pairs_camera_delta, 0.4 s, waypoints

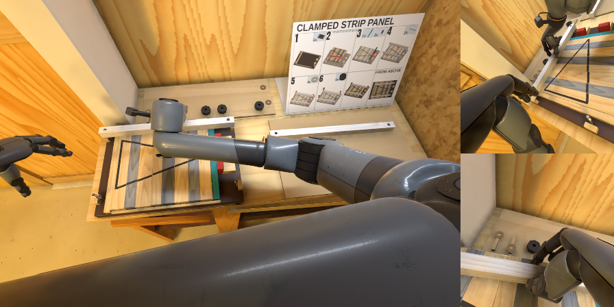R -201 -93 723, -31 45 84, 19 -83 52, 7, tips 17 30 123, 25 63 125, 6 45 63, -14 43 56. L -443 40 525, 0 44 90, -44 80 -40, 96, tips 17 13 122, 29 -106 123, 6 -107 125, -18 -107 121. Base. Head -12 63. Camera 678, 0 -45 -89

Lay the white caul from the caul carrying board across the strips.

R: position x=+0 y=+2 z=+5 rotation rx=+0.0 ry=+0.0 rz=+0.1 grip=-7 thumb thumb_x=+3 thumb_y=+10 thumb_z=-3 index index_x=-1 index_y=-10 index_z=-4 middle middle_x=+0 middle_y=+0 middle_z=+0 ring ring_x=+0 ring_y=+0 ring_z=+0 | L: position x=+0 y=+0 z=+0 | base forward=+0 left=+0 turn_left=+0.0 | head pan=-0.1 tilt=-0.2
